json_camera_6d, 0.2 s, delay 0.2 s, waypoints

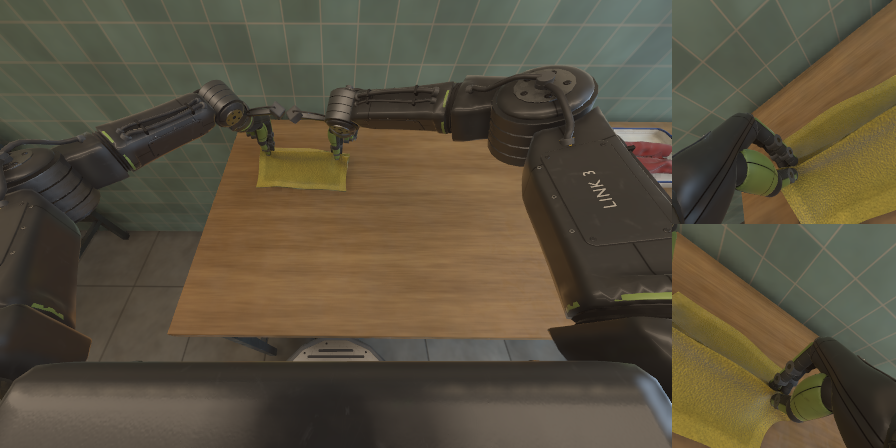R 2 -202 687, -2 52 85, 5 -85 52, 1, tips 14 34 125, 25 48 125, 6 50 125, -10 43 56, -22 42 51. L -191 -215 695, 5 54 84, -6 84 -53, 1, tips 15 -35 125, 24 -50 125, 7 -53 126, -10 -43 56, -22 -42 51. Base. Head 0 57. Camera 546, 0 -54 -84
{"right": {"position": [0.002, -0.202, 0.687], "rotation": [-0.998, -0.058, 0.010, 0.055, -0.852, 0.521], "gripper": 0.001, "thumb": [0.014, 0.034, 0.125], "index": [0.025, 0.048, 0.125], "middle": [0.006, 0.050, 0.125], "ring": [-0.010, 0.043, 0.056], "little": [-0.022, 0.042, 0.051]}, "left": {"position": [-0.191, -0.215, 0.695], "rotation": [0.997, 0.026, -0.071, -0.060, 0.843, -0.534], "gripper": 0.001, "thumb": [0.015, -0.035, 0.125], "index": [0.024, -0.050, 0.125], "middle": [0.007, -0.053, 0.126], "ring": [-0.010, -0.043, 0.056], "little": [-0.022, -0.042, 0.051]}, "base": [0.000, 0.000, 0.000], "head": [-0.002, 0.999]}

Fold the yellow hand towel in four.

{"right": {"position": [0.004, -0.223, 0.651], "rotation": [-0.999, -0.048, 0.003, 0.042, -0.847, 0.529], "gripper": 0.000, "thumb": [0.016, 0.056, 0.117], "index": [0.021, 0.040, 0.121], "middle": [0.005, 0.041, 0.120], "ring": [-0.011, 0.042, 0.056], "little": [-0.022, 0.042, 0.051]}, "left": {"position": [-0.188, -0.237, 0.661], "rotation": [0.998, 0.024, -0.059, -0.052, 0.841, -0.539], "gripper": 0.000, "thumb": [0.017, -0.057, 0.117], "index": [0.022, -0.042, 0.123], "middle": [0.006, -0.043, 0.121], "ring": [-0.010, -0.043, 0.056], "little": [-0.021, -0.042, 0.051]}, "base": [0.000, 0.000, 0.000], "head": [-0.010, 0.996]}
